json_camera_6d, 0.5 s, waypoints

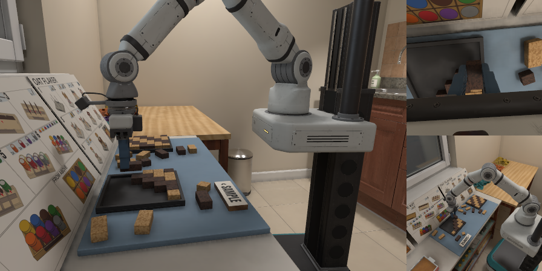R -192 64 649, -1 97 23, -20 -23 95, 24. Camera 278, 1 -97 -23
{"arm": {"position": [-0.192, 0.064, 0.649], "rotation": [-0.979, 0.040, -0.199, -0.203, -0.227, 0.952], "gripper": 0.024}}

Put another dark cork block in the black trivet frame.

{"arm": {"position": [-0.191, 0.070, 0.649], "rotation": [-0.979, 0.039, -0.199, -0.203, -0.225, 0.953], "gripper": 0.000}}
